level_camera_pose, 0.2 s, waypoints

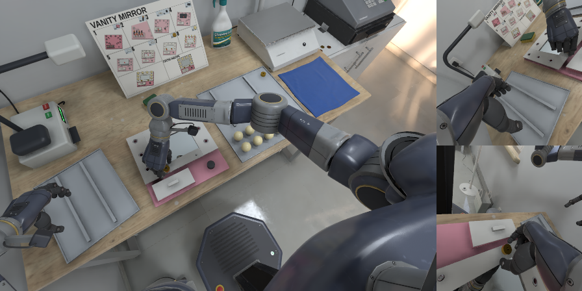R -163 686 243, 0 100 0, -29 0 -96, 24, tips 15 20 124, 15 73 125, 7 44 74, -10 41 66, -22 39 59. L -395 569 79, 0 100 0, 17 0 -98, 74, tips 15 -2 125, 21 -91 126, 4 -91 125, -13 -92 122, -28 -94 108. Base. Camera 1611, 3 90 44, 100 -3 0
R459671311500600500471500404024t500500500i500500500m500500500r500500500l500500500 L401642270500600500517500402074t500500500i500500500m500500500r500500500l500500500 B500500500

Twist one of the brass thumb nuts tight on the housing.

R460670313500600500473500404024t499499500i501499500 L401642270500600500517500402075t500499500i500501500m500501500
